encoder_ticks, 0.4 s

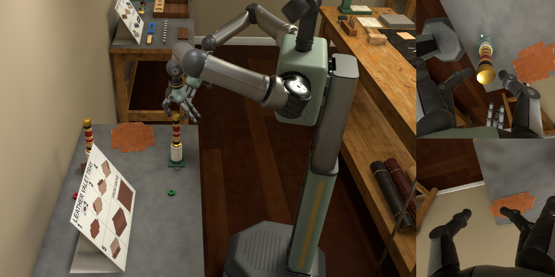R joints 101 55 -119 109 -52 -18 44, 587 -288 184, 41 4 -91, -9 100 0, 53, tips 0 -36 145, 23 103 129, 0 35 146, -23 101 131. L joints 109 9 -113 87 -71 20 -22, 548 19 265, 0 1 -100, 98 -18 0, 49, tips 0 34 145, 23 -103 129, 0 -32 146, -23 -101 131. Torso joints 812. Base. Camera 115 1545 1291, 15 -80 -59, -98 -21 4
3198,2671,690,3292,1460,1838,2554,53,0,-36,145,23,103,129,0,35,146,-23,101,131,3288,2147,763,3037,1236,2272,1793,49,0,34,145,23,-103,129,0,-32,146,-23,-101,131,812,0,0,2048

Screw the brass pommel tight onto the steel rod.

3196,2670,689,3291,1462,1838,2553,54,0,-36,145,23,103,129,0,35,146,-23,104,129,3284,2144,766,3036,1233,2267,2336,49,0,34,145,23,-103,129,0,-33,146,-23,-103,129,813,0,0,2048
